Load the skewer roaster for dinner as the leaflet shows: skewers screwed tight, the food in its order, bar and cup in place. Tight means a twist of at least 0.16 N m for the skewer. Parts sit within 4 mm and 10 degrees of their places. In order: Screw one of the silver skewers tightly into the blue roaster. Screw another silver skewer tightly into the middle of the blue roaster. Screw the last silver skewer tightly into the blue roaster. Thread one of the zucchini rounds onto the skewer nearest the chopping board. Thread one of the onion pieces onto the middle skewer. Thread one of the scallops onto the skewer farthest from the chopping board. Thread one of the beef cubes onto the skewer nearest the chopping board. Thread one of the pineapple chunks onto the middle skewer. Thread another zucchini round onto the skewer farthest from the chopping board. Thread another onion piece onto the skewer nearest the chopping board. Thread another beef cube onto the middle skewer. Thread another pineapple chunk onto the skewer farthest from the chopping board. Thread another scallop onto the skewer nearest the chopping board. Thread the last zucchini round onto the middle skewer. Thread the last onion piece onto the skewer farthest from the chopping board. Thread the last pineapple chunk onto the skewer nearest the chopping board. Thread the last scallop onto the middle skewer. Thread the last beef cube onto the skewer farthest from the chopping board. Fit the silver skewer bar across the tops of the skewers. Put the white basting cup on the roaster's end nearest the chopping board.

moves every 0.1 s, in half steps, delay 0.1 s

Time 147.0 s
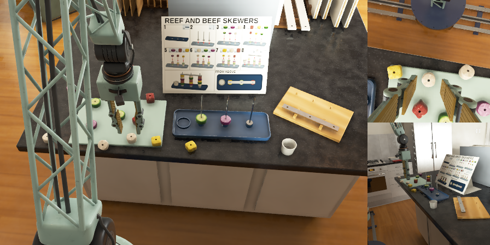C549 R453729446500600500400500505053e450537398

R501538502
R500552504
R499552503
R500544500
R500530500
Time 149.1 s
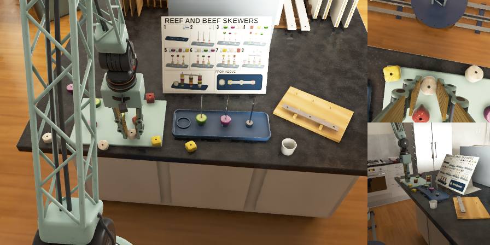C549 R455735447500600501400500505034e451542407

R586442513
R589440514
R589440514
R589440514
R589440514
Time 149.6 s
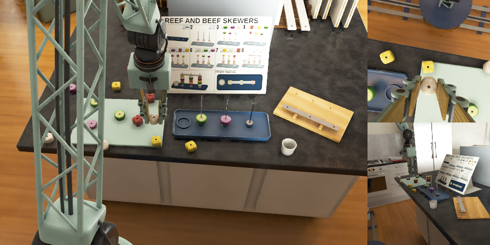C549 R477719451498600501400498505034e462534392

R589442514
R591444514
R591446514
R596454516
R598462517
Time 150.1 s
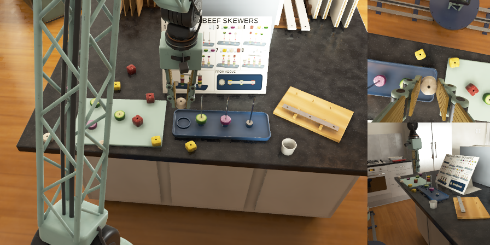C549 R498705454498600500400498504034e470531382

R603474517
R605484516
R608494519
R607500517
R607504517
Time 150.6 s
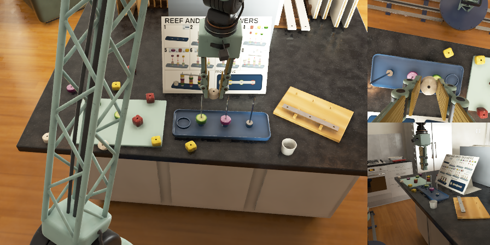C549 R528698459498600500400498505034e482534383

R607504517
R607504517
R603506517
R584510514
R563516510
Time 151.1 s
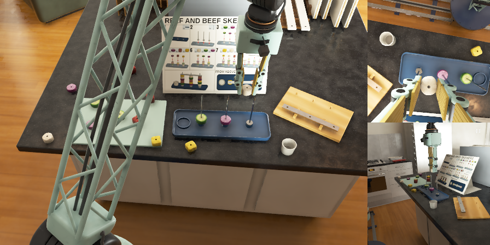C549 R553698463498600499400498505034e497541389

R535512505
hold
hold
hold
R500516500
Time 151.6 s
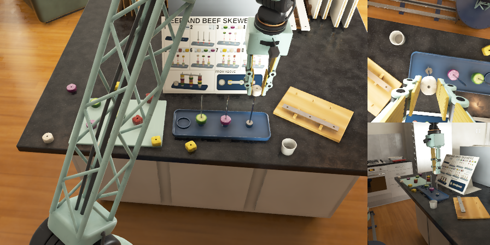C549 R561700464500600500400500505034e502544391

R499530498
R499540498
R499542498
R501558502
R501578502
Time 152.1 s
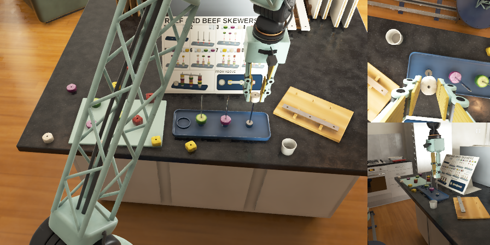C549 R561708464500600500400500505034e504547394

R500588500
R499586498
R500582500
R500578500
R500560500
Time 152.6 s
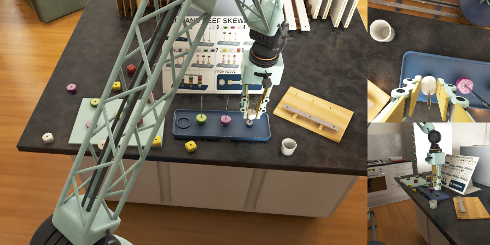C549 R561732464500600499400500505034e512557403

R500536500
R499514498
R500504500
hold
hold
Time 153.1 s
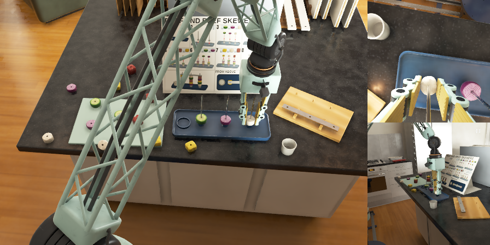C549 R561738464500600500400500505034e515561407

R500502500500500500515
hold
hold
hold
R500484500
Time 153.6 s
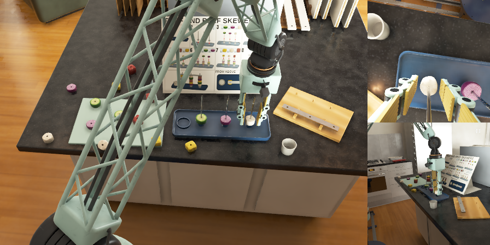C549 R561739464500600500400500505050e515561407

R500458500
R500428500500498500500
R500408500500496500500
R501398502500496500500
R500392500498496501500
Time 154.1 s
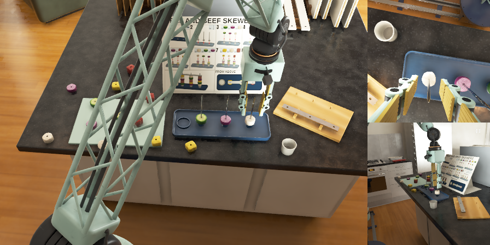C549 R561723464501600501400501503050e510554401

R494394502498496501500
R485396506499494503500
R465406510499494503500
R441428521498494501500
R419456528
